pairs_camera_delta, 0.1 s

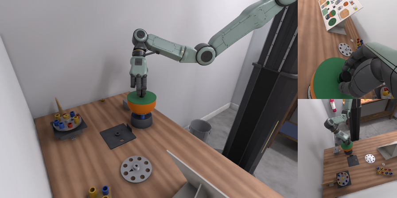R -36 -41 794, -3 88 48, -1 48 -88, 28, tips 19 33 149, 31 80 150, 8 79 150, -13 48 80. Base. Camera 1401, 3 -88 -48

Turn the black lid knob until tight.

position x=+0 y=+0 z=+0 rotation rx=-0.1 ry=+3.5 rz=+1.9 grip=-16 thumb thumb_x=+1 thumb_y=+12 thumb_z=-3 index index_x=-1 index_y=-6 index_z=-1 middle middle_x=+0 middle_y=-5 middle_z=-2 ring ring_x=+0 ring_y=+0 ring_z=-2 | base forward=+0 left=+0 turn_left=+0.0
